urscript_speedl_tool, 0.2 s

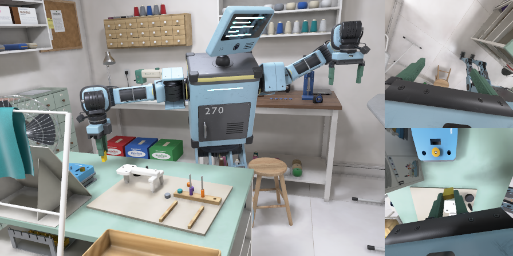R -379 432 1084, 1 100 0, 14 0 99, 25. L 639 234 1254, 0 100 0, -100 0 -7, 110. Base. Camera 1460, -2 31 95, 100 5 0

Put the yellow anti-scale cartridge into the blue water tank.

speedl(in_tool([0.271, -0.020, 0.022, -0.01, 0.02, 0.47]), a=5) # right
rq_move(255) # right
speedl(in_tool([0.000, 0.000, 0.000, 0.00, 0.00, 0.00]), a=5) # left
rq_move(0) # left
set_base([0.000, 0.000, 0.00])
